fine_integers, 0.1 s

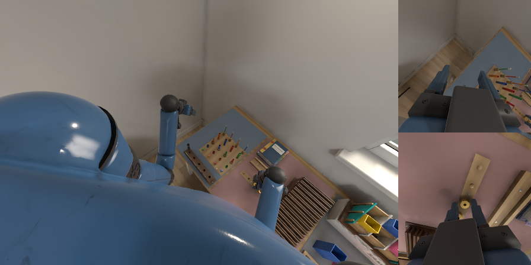R 357 -208 790, 0 0 -100, 100 7 0, 32. L 511 301 1006, 56 0 -83, 12 -99 9, 70. Base. Camera 92 29 1595, 47 22 -86, 43 -90 0
35716,-20750,79022,21435,22923,-8,3193,51105,30079,100572,29500,2228,9058,7000,0,0,0

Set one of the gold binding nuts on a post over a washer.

35727,-20749,78096,21433,22918,-2,3193,51106,30078,100578,29499,2228,9061,7000,-1,17,3
